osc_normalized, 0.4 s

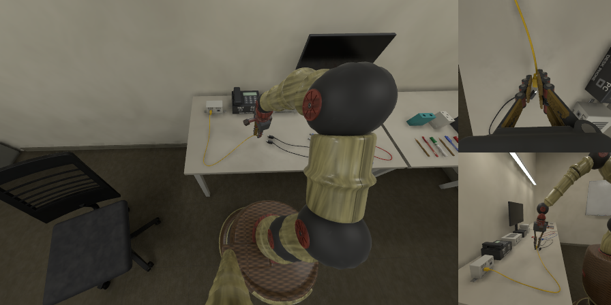R 557 4 82, 15 -7 -99, 95 27 12, 12. Base. Camera 41 190 805, 48 -2 -88, -3 -100 0

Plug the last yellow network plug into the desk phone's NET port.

[0.278, 0.010, 0.010, 0.267, -0.277, 0.400, 1.00, 0.000, 0.000, 0.000]
